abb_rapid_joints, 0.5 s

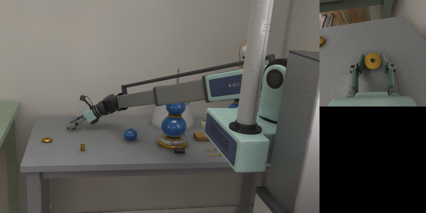R joints -30 71 269 270 63 -47 93, 901 655 739, 14 83 -54, 99 -17 0, 45. Torso joints 706. Base. Camera -983 609 1412, 94 -20 -29, -18 -98 7
MoveAbsJ [-29.7,70.6,269.4,270.3,62.6,-46.9,93.5], vmax, fine, tool0;
g_MoveTo 44.8;
Set_torso [705.6];
Set_base [0.0,0.0,0.0];

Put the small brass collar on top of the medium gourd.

MoveAbsJ [-29.0,73.6,251.9,252.8,60.1,-48.2,97.0], vmax, fine, tool0;
g_MoveTo 35.0;
Set_base [0.0,0.2,0.0];
